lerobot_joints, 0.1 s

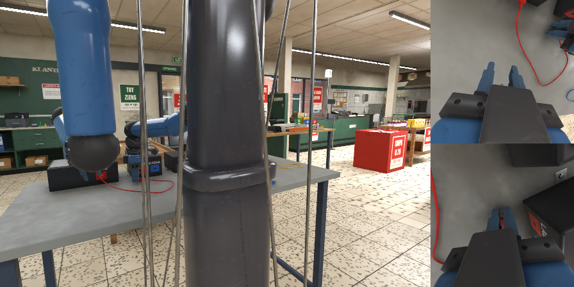R joints -31 29 55 -7 -74 -47, 575 48 20, 21 -1 -98, 96 -20 21, 12. L joints 11 -9 115 18 -89 -6, 448 218 96, 34 -24 -91, 0 -97 26, 32. Torso joints 803. Base. Camera -471 221 320, 86 -48 -15, -49 -87 -1
{"right_j1.pos": -30.6, "right_j2.pos": 29.2, "right_j3.pos": 54.8, "right_j4.pos": -6.8, "right_j5.pos": -73.9, "right_j6.pos": -46.6, "right_grip.pos": 13, "left_j1.pos": 10.9, "left_j2.pos": -8.8, "left_j3.pos": 115.3, "left_j4.pos": 17.7, "left_j5.pos": -88.7, "left_j6.pos": -5.9, "left_grip.pos": 34, "t1.pos": 803.3, "forward.pos": 0.0, "left.pos": 0.0, "turn_left.pos": 0.0}

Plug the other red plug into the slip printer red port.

{"right_j1.pos": -30.6, "right_j2.pos": 28.7, "right_j3.pos": 56.5, "right_j4.pos": -6.7, "right_j5.pos": -75.1, "right_j6.pos": -46.8, "right_grip.pos": 0, "left_j1.pos": 10.9, "left_j2.pos": -8.8, "left_j3.pos": 115.4, "left_j4.pos": 17.6, "left_j5.pos": -88.7, "left_j6.pos": -5.9, "left_grip.pos": 34, "t1.pos": 803.3, "forward.pos": 0.1, "left.pos": 0.0, "turn_left.pos": 0.0}
